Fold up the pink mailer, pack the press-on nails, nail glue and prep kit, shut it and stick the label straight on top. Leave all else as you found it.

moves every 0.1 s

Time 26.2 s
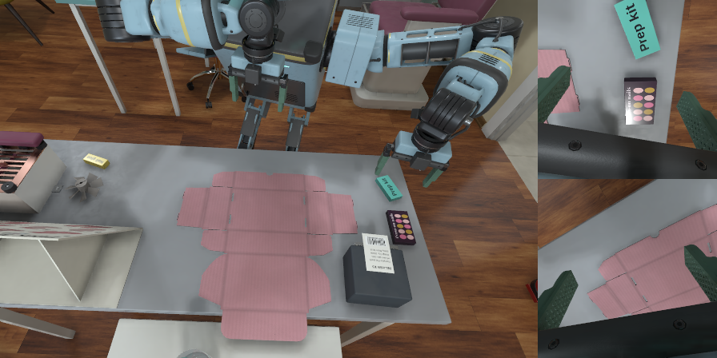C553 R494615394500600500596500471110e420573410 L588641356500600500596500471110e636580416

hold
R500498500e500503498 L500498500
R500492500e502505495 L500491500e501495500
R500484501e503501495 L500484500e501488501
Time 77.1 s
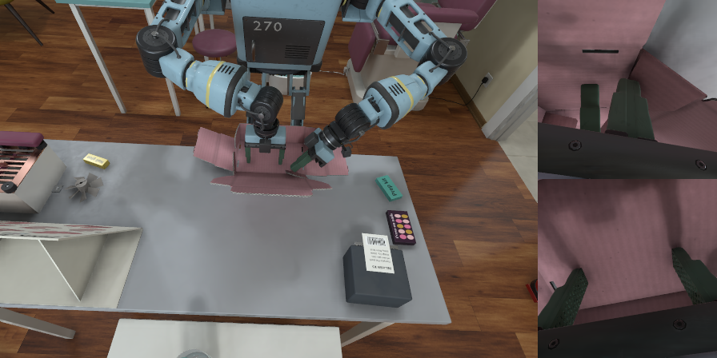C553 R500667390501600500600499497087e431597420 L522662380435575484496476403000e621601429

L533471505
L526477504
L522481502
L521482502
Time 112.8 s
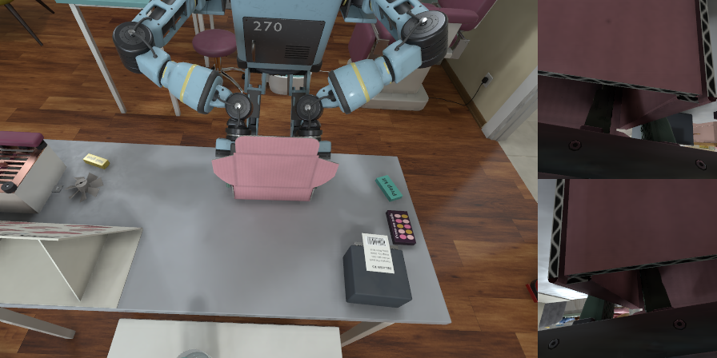C553 R480661361495574433600506500024e414599426 L531661361504574433600493498024e593580414

R501476517513503494540e492479500 L503478513512498505540
R497467522514504495540e488477502 L507468517515500504540
R490468523514506496529e486479504 L513467518515501502540e523471509
R480476517510511496500 L526475506512501501540e530478512
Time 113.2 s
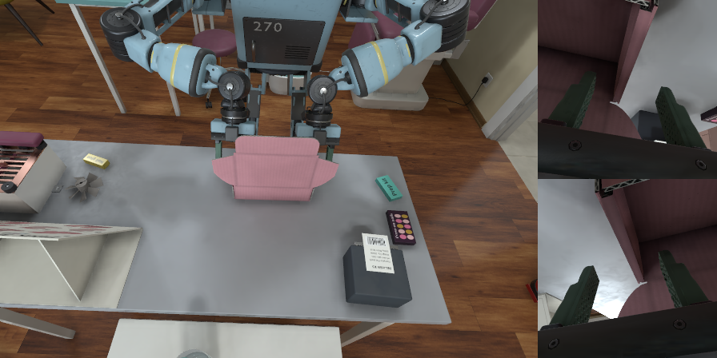C553 R477649370497586450600500494069e409589427 L535649368501586449600499499070e601569417

R473489510505516497500 L538489492508501501528e533491513
R471498505503518498500 L545499484505501500500e532499513
R470500503502518499500 L546502483504501500500e529501513
R469500503501518499500 L546502482503501500500e526501513
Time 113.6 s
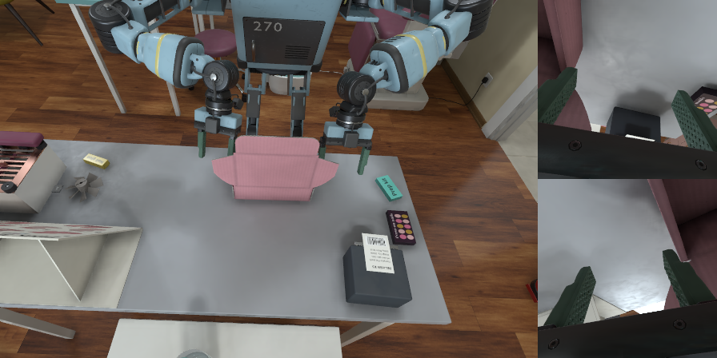C553 R465646373488589457595497469070e403587431 L553646363499590457600500497098e615567423

R469502504501518499500 L545503483503501500500e523504512
R469501503501519499500 L545502482503501500500e521503512
R470502503501518499500 L545502483503501499500
R470502503501518499500 L545502482503501499500
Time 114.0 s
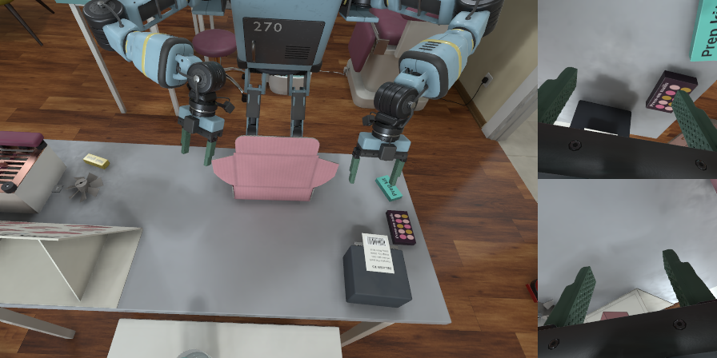C553 R451647374479590463582496443070e398588434 L573647356499592462600500495098e624568429

R469500503501518499500 L544502483502501500500
R469501503501518499500 L539502485502501500500
R470501503501518499500 L530502488e504504502
R470501504501518499500 L516501493501500499500
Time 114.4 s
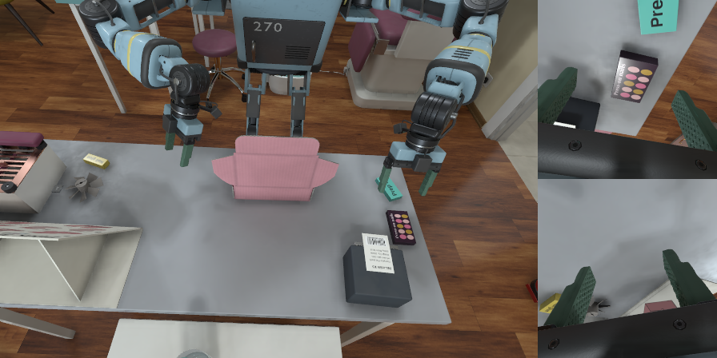C553 R438647375471591471563496423070e394589438 L590648350498594465600500494098e629571432

R469501504501518499500 L505501498
R469502503501518499500e492498508
R470501503501518499500e493496507 L500500500500500500500
R471501503501517499500
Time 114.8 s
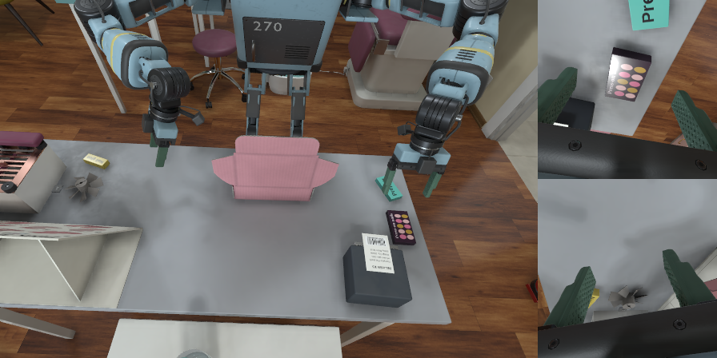C553 R424647376466592482539496408070e390588442 L592648349499594466600499494098e629571432

R469501503501518499500
R470501504501518498500
R469501503501518498500
R470501503501518499500
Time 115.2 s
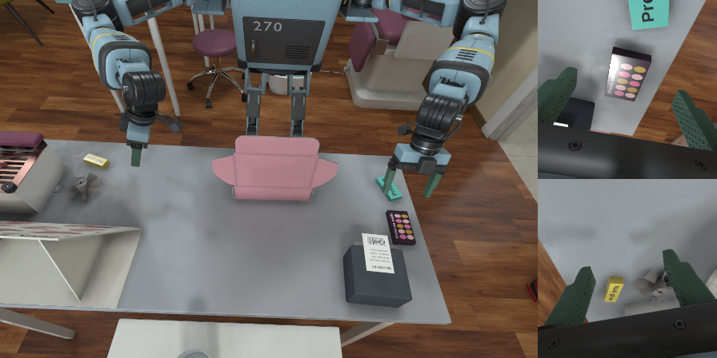C553 R410648377465593493513497401070e387588445 L592648349499594466600499494098e629571432

R470501504501518499500
R470501504501518499500e496498505
R469501503501518499500e497498504
R470500503501517499500e498498502
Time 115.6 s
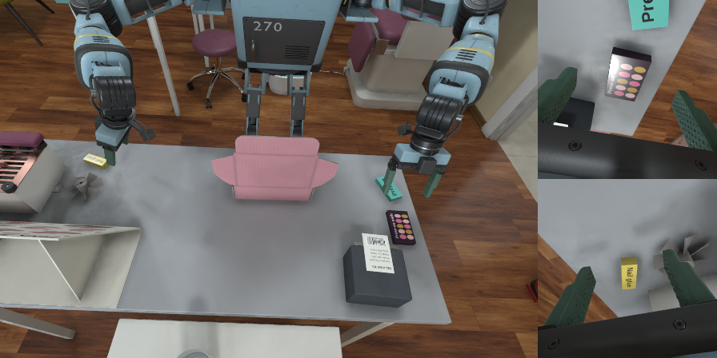C553 R397648378466594504484499401070e386588446 L592648349499594466600499494098e629571432

R473501503501516499500
R483500502500510500500
hold
hold
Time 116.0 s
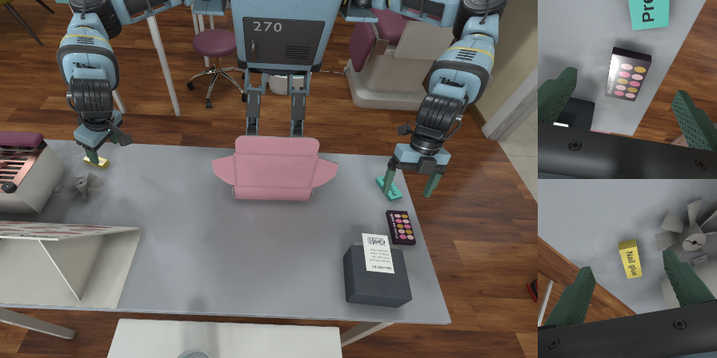C553 R389648379468594510469500405070e385588447 L592648349499594466600499494098e629571432

hold
hold
hold
R489508504500501500500 L500508490
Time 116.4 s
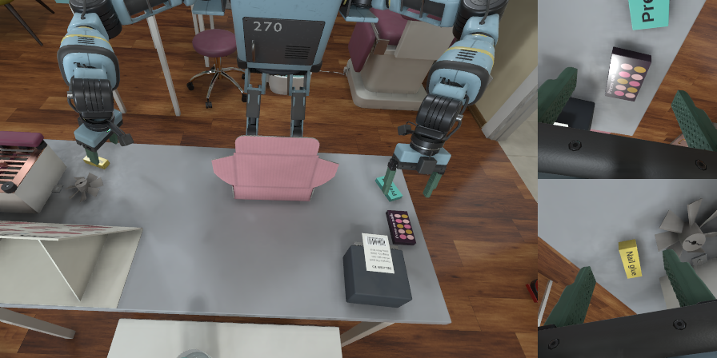C553 R389648379468594510470500405070e385588447 L592648348498594466600499494098e629571432

R478516508500502500500 L500517479
R472522510500502500500 L499523474500499500500
R473522509500502500500 L499522474
R478522509500502500500 L500523479
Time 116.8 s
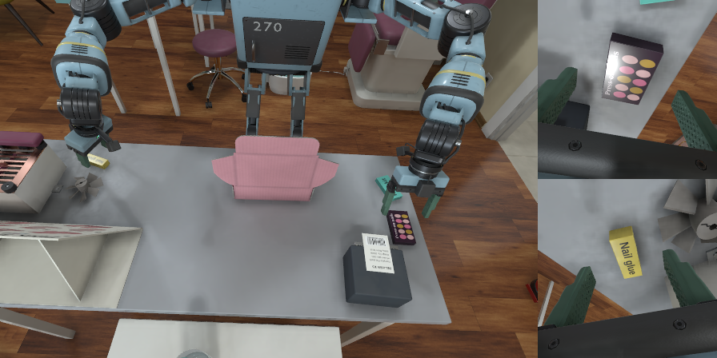C553 R377658383468594511466500406070e383591451 L592658337499594466600499495098e620579425

R486522506500501500476 L500523485500500500476
R491521504 L500521490
R493519503 L500518493e488511495
R496511501 L499511496
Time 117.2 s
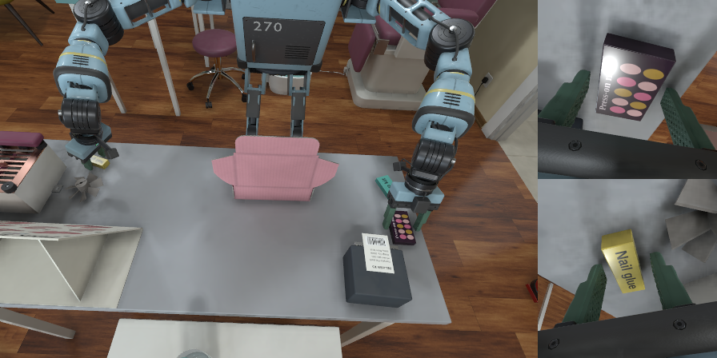C553 R373667385468594512466500406046e383594452 L592666333499594466600500495074e613586421

hold
hold
R500500500500500500477 L501500500500500500478
hold
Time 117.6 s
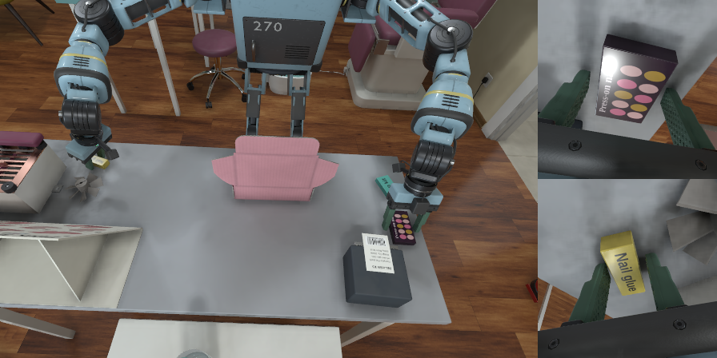C553 R373667385468594512466500406031e383595452 L592667333499594466600499495067e613587421

hold
hold
R501499500 L500499500500500500495
R501495500500500500497 L500495500
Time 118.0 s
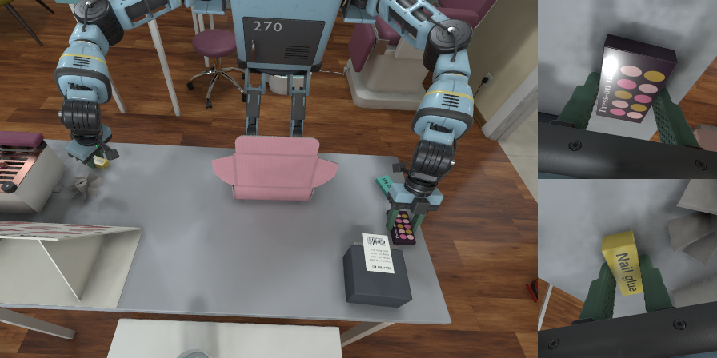C553 R373667385468594512466500406025e383595452 L592666333499594466600499495054e613587421

R500489500 L500488500
R500477500 L500476500
R500468501e495485504 L500468500
R499478501 L500478500
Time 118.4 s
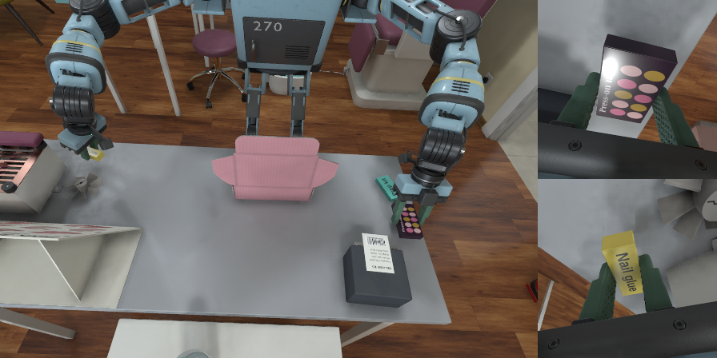C553 R373656385468594511466500406025e381591453 L592656333499594466600499495053e615582422

R499493500 L500493500
hold
hold
hold
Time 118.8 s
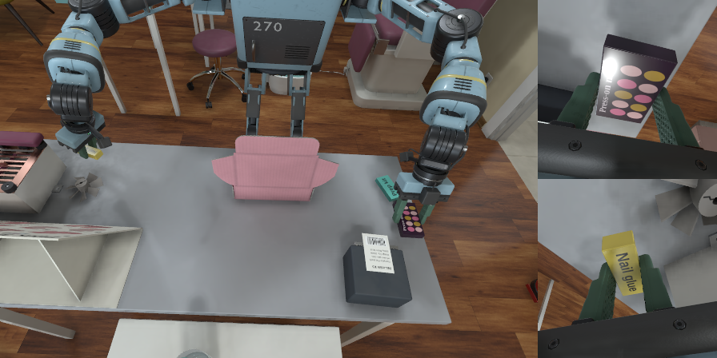C553 R373656385468594512466500406025e381590453 L592655333499594466600499495053e615581422

hold
L500500501
R500500500
hold
hold
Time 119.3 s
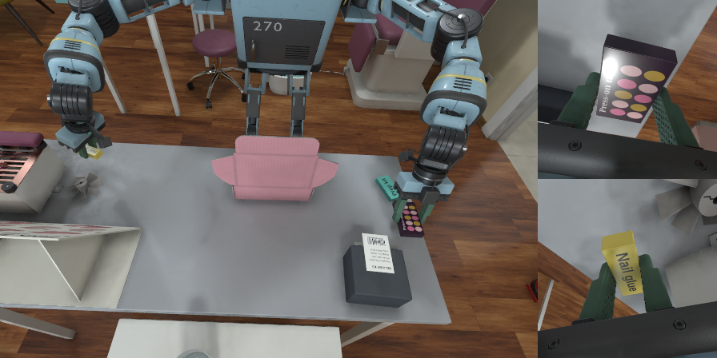C553 R373656385468594512466500406025e381590453 L592655333499594466600499495053e615581422

L497487507
L493476515e514477509
L488477529
L483487542
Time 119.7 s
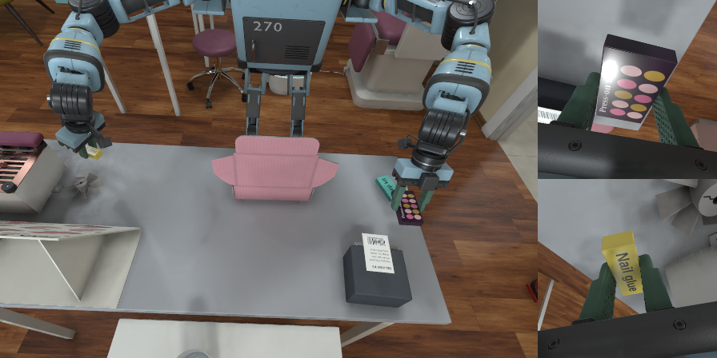C553 R373656385468594512466500406025e381590453 L588648340499594465600499495053e621573426

L481492546
L480492547
L479493547500499500500e515486514
L476493546e509486509
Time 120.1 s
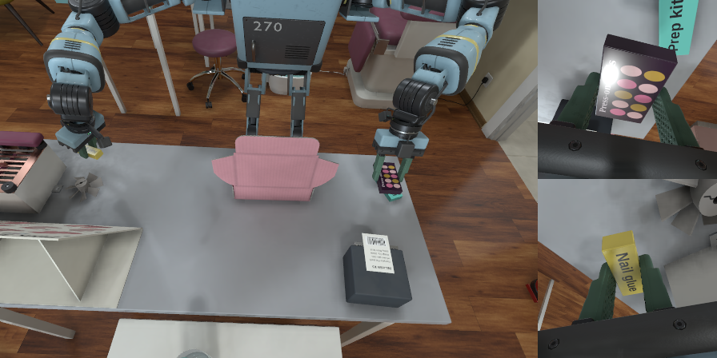C553 R373656385468594512466500406025e381590453 L579645361499594465600499496053e630567433

L470494540e500490502
L463496534e490493494
L457497528e483494488
R501498500500499500500 L455498526501499500500e476495484
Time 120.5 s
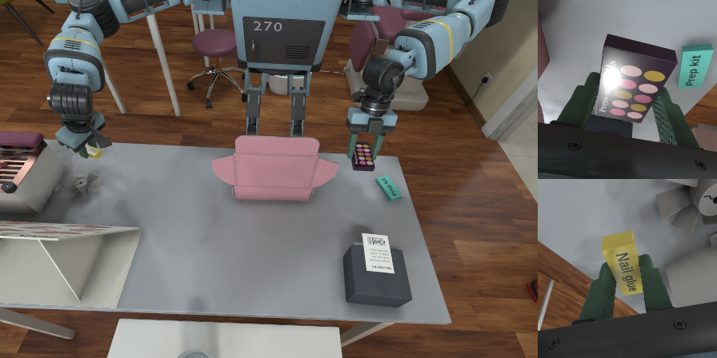C553 R373656385468594512466500406025e381590453 L563642376499594465600499496053e626563431

R506486499500497500500 L455497525e472494483
R514475498500494500500 L455497524e469495482
R528476496499489500500 L454497522e465495482
R538484496500485500500 L455500517e462497483
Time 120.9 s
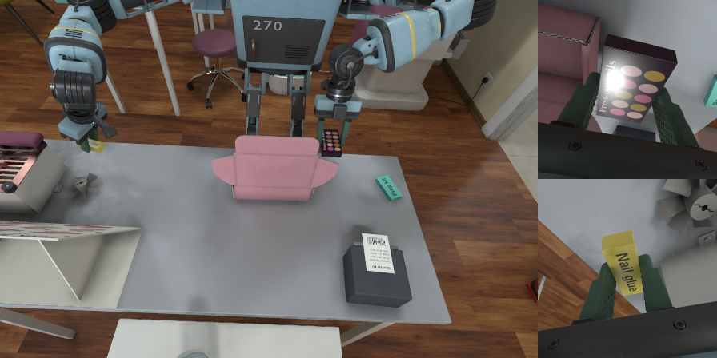C553 R380647384467594508475499403025e380587454 L543641386500594465600499497053e613561423

R542487495500482500500 L456502499500499501500e460501483
R544487494500481500500 L458505480
R544489494501482500500 L462508468
R543491494501483499500 L468513464500500500500
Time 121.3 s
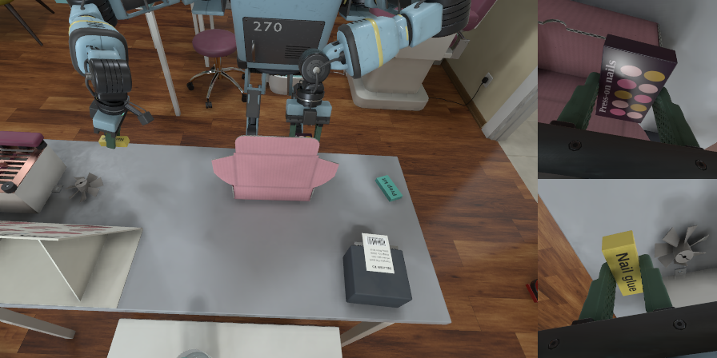C553 R399642382466594499503500400025e382586451 L525643379500594465600500498053e595564416

R543495495500482499500e508497488 L479526470
R544497495500482500500e510497487 L488537478e478525493
R543498495500482500500e511499485 L496536488e487521497
R544499495500482500500e513499484 L500529495
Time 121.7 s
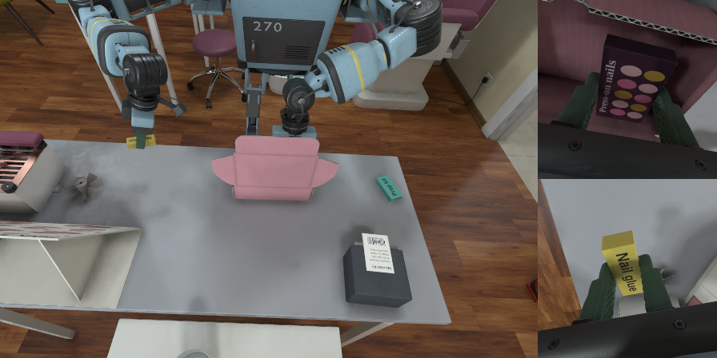C553 R418640380468594489530500405025e386585445 L518657370500594466600499498053e584573413

R544499495500482500500 L501526498
R543498495500482500500 L501521499
R543499494500482499500 L501512500
R543499494500482499500 L500504500500500500511
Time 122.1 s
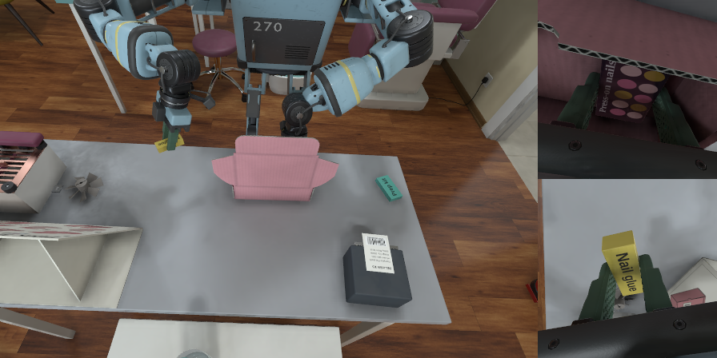C553 R438639379472594481556499417025e393586438 L518665369500594465600500498053e583579413

R543499495500482500500
R543499495500482500500e520497483 L500497501
R544498495500482500500 L501483503
R542498495500482500500 L502468505500500500520
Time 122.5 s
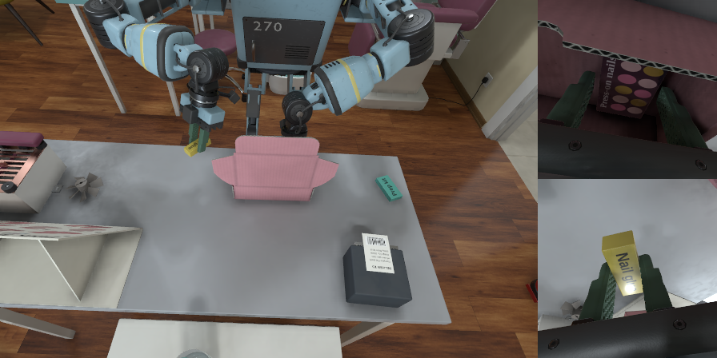C553 R457639377478594474576500435025e402585431 L518662370500594465600500498064e584577413

R543499495500482500500 L505459510500499500500e513473503
R543500495500482500500 L512458513500498500500e518470505
R543501495500482499500e525499486 L529471511500496500500e530476508
R543504494500482499500e525499487 L545488508500494500500e540487511
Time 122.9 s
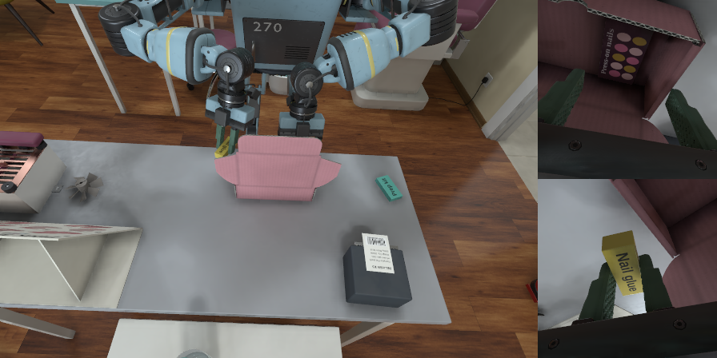C553 R476639375487594469591499459025e413586424 L525646375501594465600500502084e593566415

R543507494500482500500 L552498505500493500500e543495512
R544511495500482500500 L553502505501493500500e542498514
R543510494499482500500 L552501504500493500500e542497517
R540514494499483500500 L552502504500493500500e540500519
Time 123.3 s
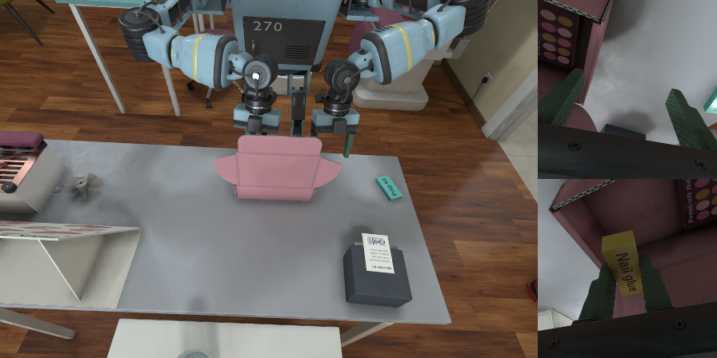C553 R495643373496594466599500486025e426587419 L548646377504594465599500512084e612564422

R530527493500487500500 L553503504501493499500e539501521
R519536490500492499500 L552501503500493499500e537499522
R507539493 L552504505500493500500e536503525
R502530497 L551501503500493500500e536504527
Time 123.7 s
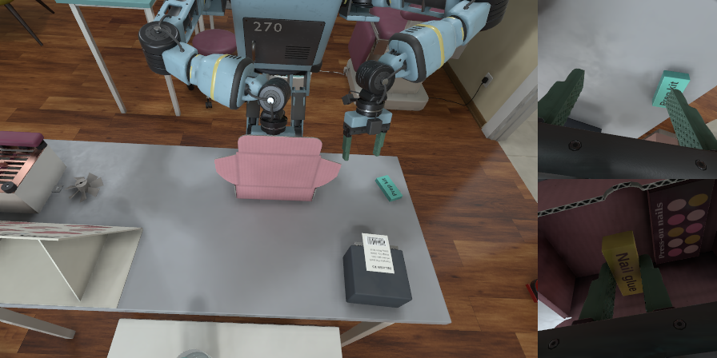C553 R505657370501594466600499499025e434594418 L571647380508594466597500523084e629565433

R500525499 L546501503500494500500e530507524
R500521500e501507502 L537502503500495499500e525513522
R499513500e501508501 L521502502
R499503500500500500511 L506500501500499500500
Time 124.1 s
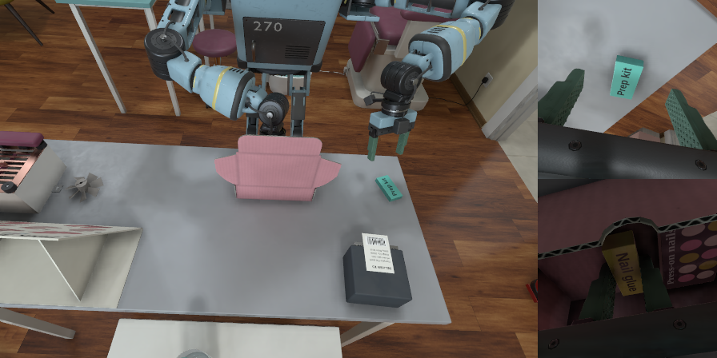C553 R505665370501594466600499499025e435599419 L587648381510594467596500529084e639569443

L500499500
R500500500
hold
R500498500
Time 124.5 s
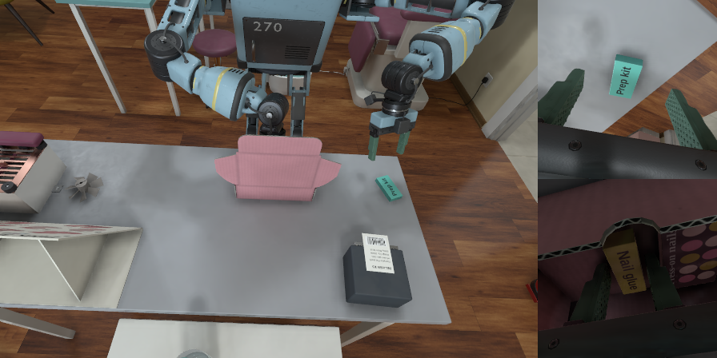C553 R505666370501594466600499499036e435599419 L587648381510594467595500530084e640569443

R500483503
R499467506500500500497
R496457510
R488457513e480476502
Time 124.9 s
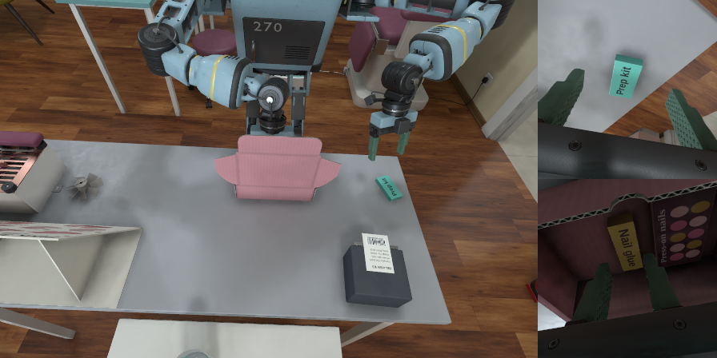C553 R504653372501594466600499499033e432594419 L587648381510594467595500530084e640569443

R472468512501499498500e466481508
R457482509502498496500e453491516
R448491507503498495500e448496523
R447494506503499495500e450497527
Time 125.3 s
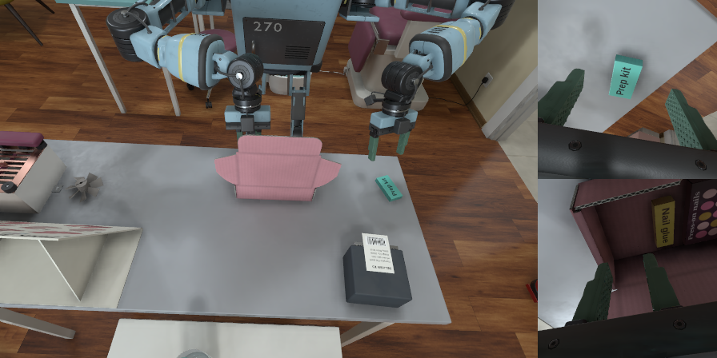C553 R487643376506595468600494501033e413588425 L587648381510594467595500530084e640569443

R447495506503499496500e454498529
R447495506502499496500e457498532
R448494506502499495500e461497534
R448495506503499496500e465497534
